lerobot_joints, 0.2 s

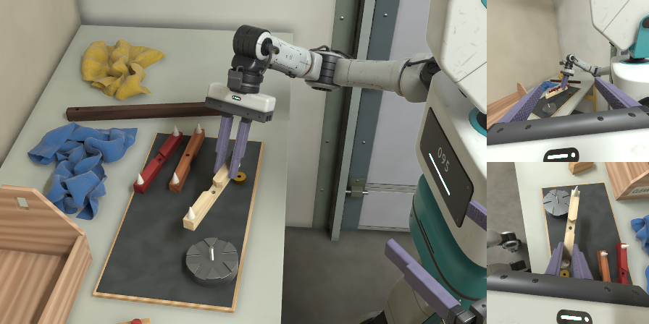R joints 56 46 -30 108 -98 99 -12, 494 -196 109, 25 42 -87, 86 -51 0, 21. L joints 28 38 55 141 -49 92 8, 244 205 346, 39 -92 -7, -92 -39 1, 128. Torso joints 344. Base. Camera 540 700 940, -7 -74 -67, -100 9 0
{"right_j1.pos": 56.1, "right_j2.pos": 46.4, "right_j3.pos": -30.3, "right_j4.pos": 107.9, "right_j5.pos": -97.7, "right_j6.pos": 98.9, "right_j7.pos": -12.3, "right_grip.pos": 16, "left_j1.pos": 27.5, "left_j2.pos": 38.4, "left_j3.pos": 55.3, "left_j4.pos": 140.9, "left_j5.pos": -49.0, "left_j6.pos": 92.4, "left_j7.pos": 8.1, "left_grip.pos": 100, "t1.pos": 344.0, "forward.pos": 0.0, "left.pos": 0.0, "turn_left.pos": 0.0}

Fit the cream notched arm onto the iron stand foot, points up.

{"right_j1.pos": 58.2, "right_j2.pos": 39.9, "right_j3.pos": -33.5, "right_j4.pos": 108.2, "right_j5.pos": -101.8, "right_j6.pos": 99.2, "right_j7.pos": -7.3, "right_grip.pos": 0, "left_j1.pos": 27.5, "left_j2.pos": 38.3, "left_j3.pos": 55.4, "left_j4.pos": 141.0, "left_j5.pos": -49.0, "left_j6.pos": 92.5, "left_j7.pos": 8.1, "left_grip.pos": 100, "t1.pos": 344.3, "forward.pos": -0.1, "left.pos": -0.1, "turn_left.pos": 0.0}
